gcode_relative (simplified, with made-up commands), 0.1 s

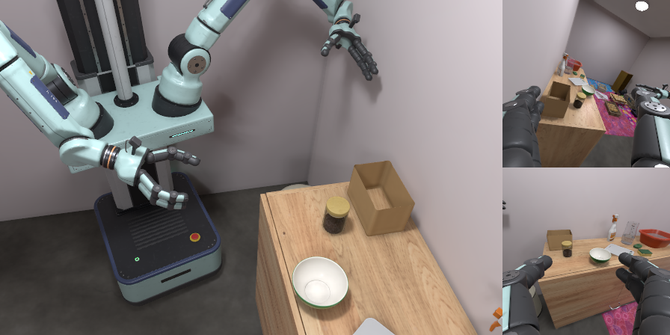R 574 20 287, 54 79 -27, 83 -56 1, 116, tips 0 -72 177, 15 67 178, -15 67 178. L 363 661 347, 88 -46 -12, -37 -82 43, 152, tips 0 92 177, 15 -91 178, -15 -91 178. Camera 1322 -177 1103, -63 32 -71, 44 90 2

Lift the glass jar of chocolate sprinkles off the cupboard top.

T1 G91 G1 X3.9 Y21.6 Z-8.5 A-0.5 B0.5 C0.1 S109.8
T2 G91 G1 X0.1 Y0.0 Z0.0
